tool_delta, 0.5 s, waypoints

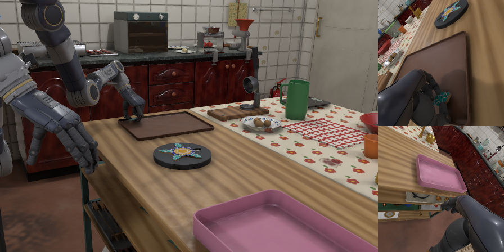R -230 286 646, 0 100 0, 100 0 -8, 96, tips 15 -12 123, 21 106 124, 4 106 125, -13 107 122, -28 104 102. L -226 488 1536, 0 100 -1, -85 0 52, 8, tips 18 -30 107, 18 -62 108, 6 -43 66, -10 -41 59, -21 -40 54. Base. Camera 497, 1 31 95, 100 -2 0

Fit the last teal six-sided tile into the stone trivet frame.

R500500500500500500500 L517452468500499508498t500499499i501504498m500499500r500499501l500499500 B500500500
